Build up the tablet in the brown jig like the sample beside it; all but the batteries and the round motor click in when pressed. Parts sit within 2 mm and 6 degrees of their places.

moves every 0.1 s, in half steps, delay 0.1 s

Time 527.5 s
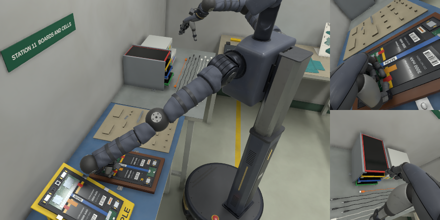C537 R535629603500600500432500574096t515488623i521606624m504606625r487607622l472604602e618592630 L448732437515599504486506401004t518467606i518439607m506457574r490460566l479461560e497654441

hold
hold
hold
Lt500497500i500503501
Lt500496500
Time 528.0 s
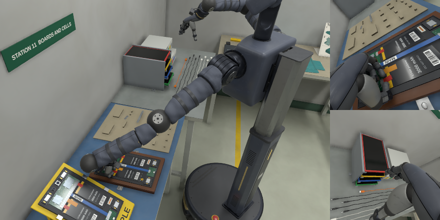C537 R535629603500600500432500574096t515488623i521606624m504606625r487607622l472604602e618592630 L448732437514599503486505401004t518468606i518439607m506457574r490460566l479461560e498655440

Lt500496500i500504501
Lt500497500i501504501
Lt499502500i500504501
Li500505501
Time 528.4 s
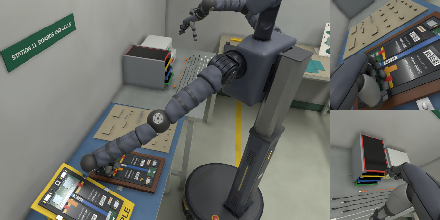C537 R535629603500600500432500574096t515488623i521606624m504606625r487607622l472604602e618592630 L448732437514599503486505401001t518465607i518442608m506457574r490460566l479461560e498655440

Lt500498498i501503498l500500499
Lm500500499r500500498l500500498
Lt500496498i501503498m500500498
hold
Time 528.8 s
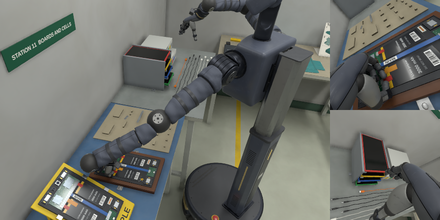C537 R535629603500600500432500574096t515488623i521606624m504606625r487607622l472604602e618592630 L448732437514599503486505401000t518465606i519444607m506457574r490460566l479461559e498655440

Li500504499m500500498r500500499l500500499
hold
hold
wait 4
L500500498
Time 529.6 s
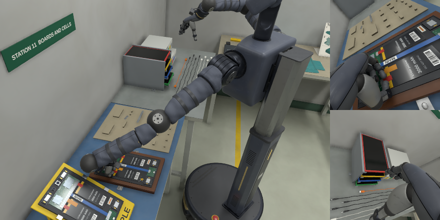C537 R535629603500600500432500574096t515488623i521606624m504606625r487607622l472604602e618592630 L448732437514599503486505401000t518465606i519444607m506457571r490460564l478461557e498655440

L500496498
L502494498
L502490500t500495498i501505497r500500499
Li501506497m500500499l501500499
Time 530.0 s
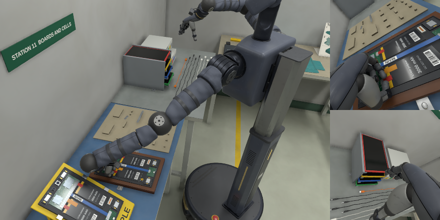C537 R534629603500600500432500574096t515488623i521606624m504606625r487607622l472604602e618592630 L448732437514599503486505401000t518465606i519444608m506457571r490460564l478461557e500656438

Lt500494497
L500496500t501493497i502507496
Lt501492496i502508495m500500499r499499499l500499499
hold
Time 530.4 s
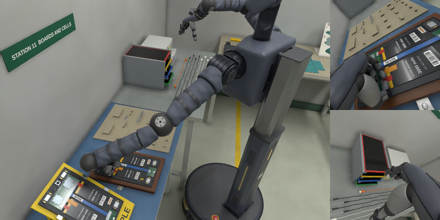C537 R534629603500600500432500574096t515488623i521606624m504606625r487607622l472604602e618592630 L448731437514599503486505401000t518465607i519444608m506457570r490460563l479461557e501656436

L502502500t500491495i501509494
L502504500
Lt501490495i502511494m500500499r500500499
L500504500l500500499
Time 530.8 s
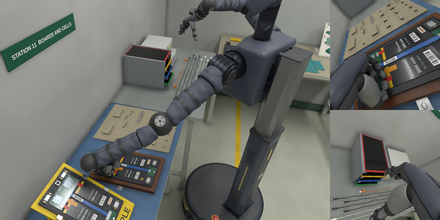C537 R535629603500600500432500573096t515488623i521606624m504606625r487607622l472604602e618592630 L448731437514599503486505401000t518464606i519444608m506457570r490459562l479460556e500656437

Lt501489494i501511493m500499498r500500498
Lt499488494i498511493
Lr500504504
Li497509494r500501508
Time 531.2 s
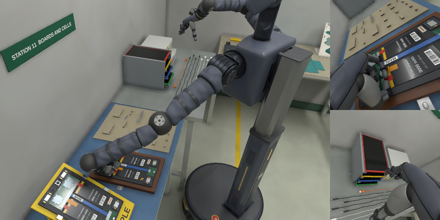C537 R535629603500600500432500574096t515488623i521606624m504606625r487607622l472604602e618592630 L448731437514599503486505401000t519464606i523445608m506456568r490459560l478460555e500656437

Lr500501508
Lr500501507
Lr500502505
Lr500503505
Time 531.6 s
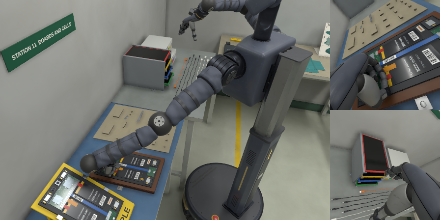C537 R534629603500600500432500573096t515488623i521606624m504606625r487607622l472604602e618592630 L448732436514599503486505401000t517461605i520450605m507456568r490462570l478460555e500656437

Lr500502505
Lr500502505
Lr501502505
Lr501502505
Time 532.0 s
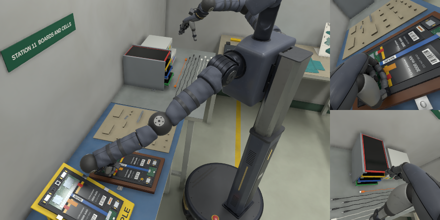C537 R534629603500600500432500573096t515488623i521606624m504606625r487607622l472604602e618592630 L448732436514599503486505401000t517461605i520450605m507456568r490465577l479460555e500656438

Lr500502505
Lr500501506
Lr500501506
Lr500501506
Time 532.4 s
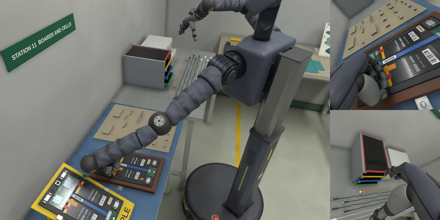C537 R534629603500600500432500573096t515488623i521606624m504606625r487607622l472604602e618592630 L448732436514599503486505401000t517461606i520450605m507456568r491468584l479460555e500656438

L498500498r500500506
L497500495r500500505
L499496496
L501496496r500500501
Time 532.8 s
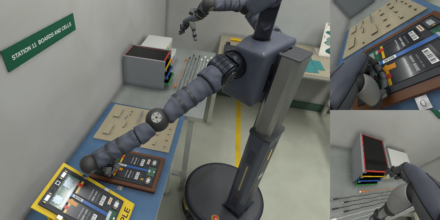C537 R535629603500600500432500574096t515488623i521606624m504606625r487607622l472604602e618592630 L448732436514599503486505401000t518460605i520449605m507456568r491468592l479460555e497654441

hold
hold
hold
hold
L498494500
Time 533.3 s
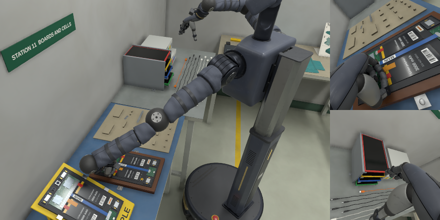C537 R535629603500600500432500574096t515488623i521606624m504606625r487607622l472604602e618592630 L448732435514599503486505401000t518460605i520449605m507456568r491468592l479460555e497654440

L500484500
L502474500
L504472499
L500482502
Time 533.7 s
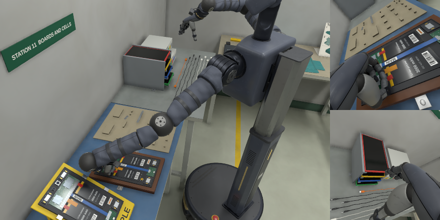C537 R534629603500600500432500573096t515488623i521606624m504606625r487607622l472604602e618592630 L448728435514599503486505401000t518460605i520449605m507456568r491468592l479460555e501655435

L500494502
hold
hold
hold
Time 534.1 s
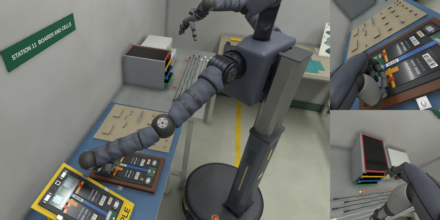C537 R534629603500600500432500574096t515488623i521606624m504606625r487607622l472604602e618592630 L448727435514599503486505401000t518460605i520449605m507456568r491468592l479460555e503655433

R502504500 L500498500
R500514500e500514500 Le507508486
R500524500e500526500 Le513518477
R500530500e500532500 Le515524476
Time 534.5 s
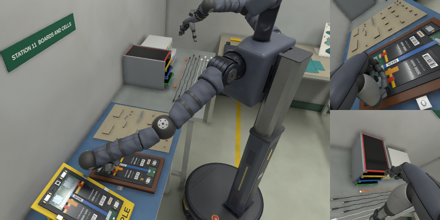C537 R535631603500600500432500574096t515488623i521606624m504606625r487607622l472604602e618593630 L448727435514599503486505401000t518460605i520449605m507456568r491468592l479460555e503655432

R500532500e500534500 Le514524478
R500534500e500534500 Le512524479
R500530500e500532500 L500500500e510522481
R500524500e500526500 Le507518486
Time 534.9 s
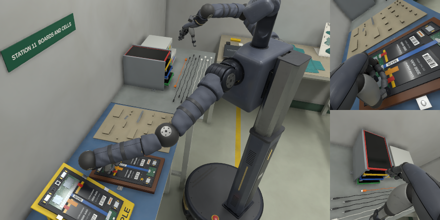C537 R534639603500600500432500574096t515488623i521606624m504606625r487607622l472604602e618600630 L448727435514599503486505401000t518460605i520449605m507456568r491468592l479460555e507661427

R502518500e500518500
hold
hold
R500500502
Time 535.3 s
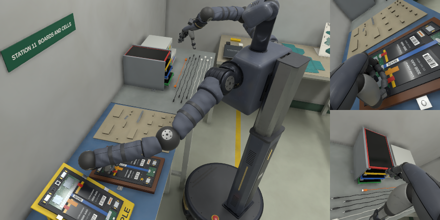C537 R535641603500600500432500574096t515488623i521606624m504606625r487607622l472604602e618604630 L448727435514599503486505401000t518460605i520449605m507456568r491468592l479460555e508663425

hold
hold
L501502506502500500500t500505502i499494502m500501506r500499490l500501504
L504502509504500499500t500508502i498490502r500494476
L504502507t500508502i499490502l500501504
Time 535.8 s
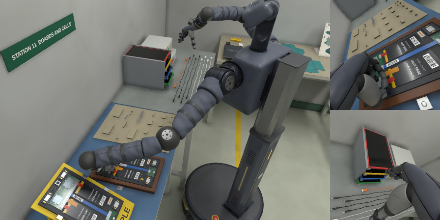C537 R535642603500600500432500574096t515488623i521606624m504606625r487607622l472604602e618604630 L448727436514599504486506401000t518461605i519447606m507457571r491468585l479461557e507663425

Li499494501m500500502
Lr500498497
Lr499498497
L500502500
L498516502r500499499
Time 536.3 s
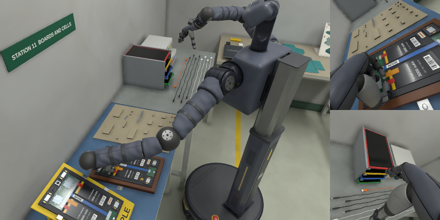C537 R535642603500600500432500574096t515488623i521606624m504606625r487607622l472604602e618604630 L448727437515599505486507401005t518468607i518438608m507457574r490461567l479461560e508664425

L498530502
L498528500500498500500
L498518500
L500508500
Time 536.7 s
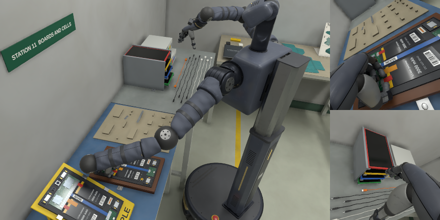C537 R534642603500600500432500574096t515488623i521606624m504606625r487607622l472604602e618604630 L448732437515599505487507401005t518468607i518438608m507457574r490460566l478461560e506666428

hold
hold
Lt500499500
Lt500496500i500503501
Lt500495500i500504501
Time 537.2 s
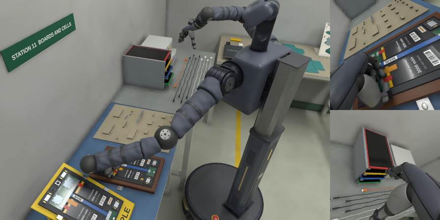C537 R535642603500600500432500573096t515488623i521606624m504606625r487607622l472604602e618604630 L448732437515599505487507401005t518468606i518439607m507457574r490460566l478461560e506666428

hold
Lt499499500i500504500
Lt500502500i501505500
hold
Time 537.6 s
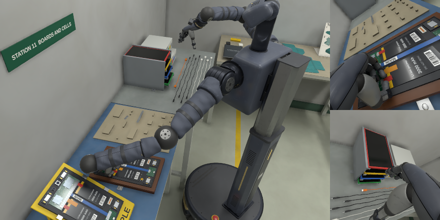C537 R535642603500600500432500574096t515488623i521606624m504606625r487607622l472604602e618604630 L448732437515599505487507401000t518465607i518442608m507457574r490460566l478461560e506666428

Lt500500499i500501499
Lt499497498i500502498m500500498r500499498l501500498
Lt500496498m500500497
Lt500496499i501503499r500500497l500500498
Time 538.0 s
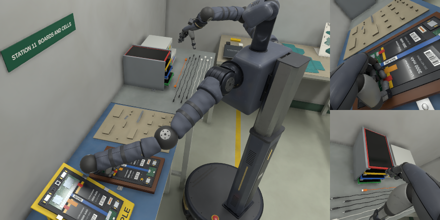C537 R535642603500600500432500574096t515488623i521606624m504606625r487607622l472604602e618604630 L448732437515599505487507401000t518465606i519443607m507457573r490460565l479461559e506666428

Lm500500497r499500497l500499498
hold
Li500504499
hold
hold
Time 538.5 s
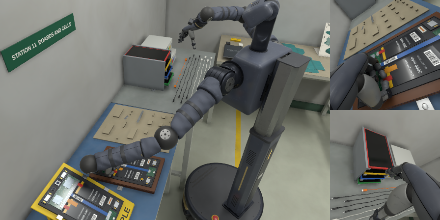C537 R535642603500600500432500574096t515488623i521606624m504606625r487607622l472604602e618604630 L448732437515599505487507401000t518465606i519443608m507457570r490460562l479460556e506666428

L500502498494502499500
L500500500488502501500
L500500500486502501500
L500500500486502501500
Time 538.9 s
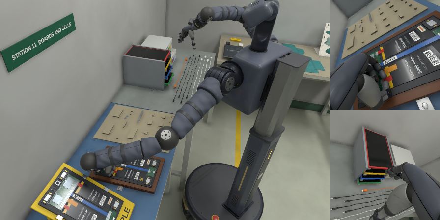C537 R535642603500600500432500574096t515488623i521606624m504606625r487607622l472604602e618604630 L448732437514599499486501401000t518465607i519444608m507457569r490460562l479460556e507666427

Lt500495497i501505498r500499499l500500499
hold
Li501504498m500499499r500499499
hold
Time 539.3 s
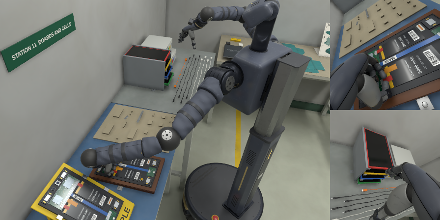C537 R535642603500600500432500574096t515488623i521606624m504606625r487607622l472604602e618604630 L448732437514599494485497401000t517465606i519444608m507457569r490459561l478460555e508665426

hold
L502496500
L502492500502502500500
L500490498508512498500
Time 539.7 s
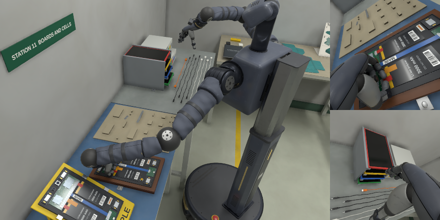C537 R535642603500600500432500574096t515488623i521606624m504606625r487607622l472604602e618604630 L448732437514599494485497401000t517465606i519444608m507456568r490459561l478460555e508665425

L500490498514520497500t501496498
L500494500512514499500m500500499r500500499l501500499
L500498500m500500498r500500498
Ll500499498
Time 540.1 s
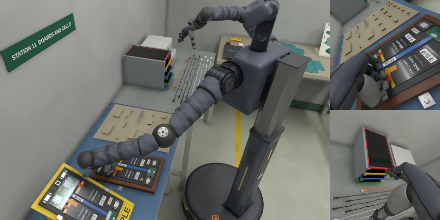C537 R534642603500600500432500574096t515488623i521606624m504606625r487607622l472604602e618604630 L448730437515599500475504403000t518464606i519444608m507456568r490459561l478460555e504664429

Ll500499499
hold
L500504500500504500500
L500506500500508500500
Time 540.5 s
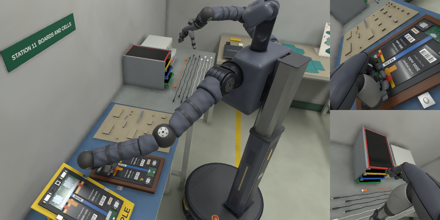C537 R535641603500600500432500574096t515488623i521606624m504606625r487607622l472604602e618604630 L448730437514599501475504403000t518464606i519444608m507456567r490459559l478459554e504664429

L500508502
L500506502
L500504500
hold
